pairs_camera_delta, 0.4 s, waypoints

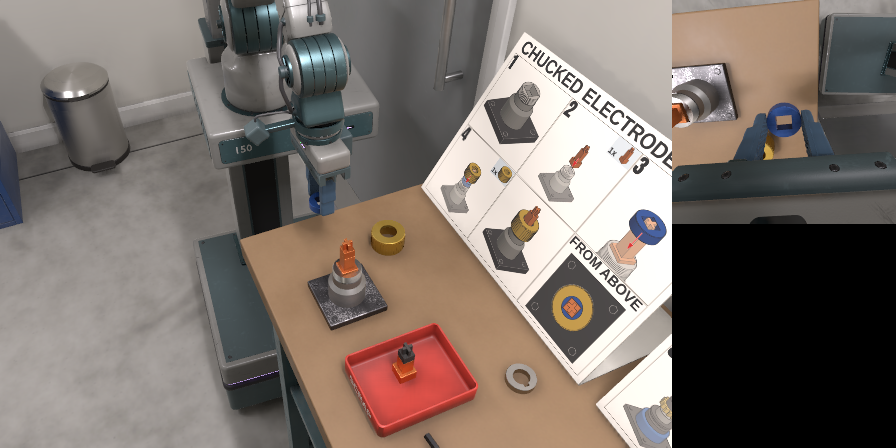R -23 -40 914, 1 71 71, -40 -64 65, 37. Base. Camera 712, -1 -70 -71

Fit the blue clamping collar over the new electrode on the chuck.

position x=+15 y=-13 z=-80 rotation rx=+0.2 ry=+0.0 rz=+0.0 grip=-16 | base forward=+0 left=+0 turn_left=+0.0
